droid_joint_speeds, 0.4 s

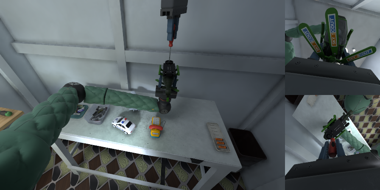R joints 125 29 -98 102 121 -96 13, 672 -20 569, -1 -6 -100, -86 52 -2, 22. L joints 73 26 -99 106 -111 -102 96, 651 -29 398, 0 1 100, -1 100 -1, 57. Torso joints 664. Base. Head 9 39. Camera 149 14 684, 76 13 -64, 16 -99 0

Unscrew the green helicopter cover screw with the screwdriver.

[0.29, -0.07, -0.36, 0.01, 0.20, 0.24, 2.05, 1.00, 0.00, 0.00, 0.00, 0.00, 0.00, 0.00, 0.00, 0.57, 0.001, 0.000, 0.000, 0.000, 0.00, 0.00]
